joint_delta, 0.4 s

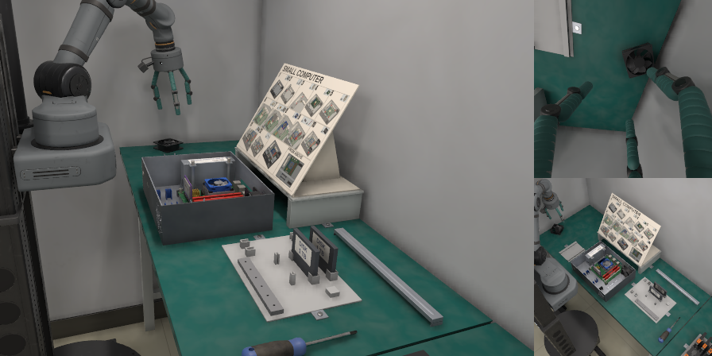R joints -91 48 30 86 -21 63 -27, 397 455 164, 16 8 -98, -81 57 -9, 105. Torso joints 718. Base. Camera 100 -1079 491, 37 86 -35, 92 -38 5

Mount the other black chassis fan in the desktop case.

R507435541431488513514500 B500500500
